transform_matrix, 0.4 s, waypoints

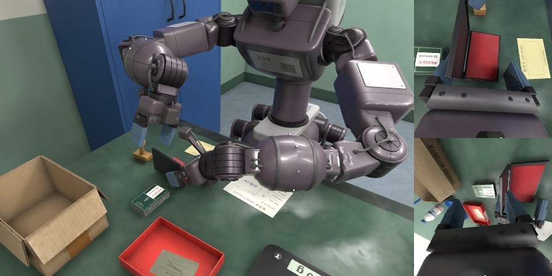R 840 -53 133, 44 -5 -90, -89 8 -44, 80. L 791 9 31, -6 -82 -57, -99 10 -4, 94. Camera 1203 403 512, -66 -51 -56, -60 80 -2
right matrix: -0.096 -0.893 0.439 0.840 -0.995 0.083 -0.048 -0.053 0.006 -0.442 -0.897 0.133; gripper: 0.080
left matrix: -0.090 -0.994 -0.060 0.791 -0.565 0.100 -0.819 0.009 0.820 -0.040 -0.570 0.031; gripper: 0.094

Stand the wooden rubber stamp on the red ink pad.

right matrix: -0.013 -0.894 0.448 0.838 -0.999 -0.010 -0.050 -0.059 0.050 -0.448 -0.893 0.133
left matrix: -0.089 -0.994 -0.061 0.793 -0.565 0.100 -0.819 0.013 0.821 -0.038 -0.570 0.032
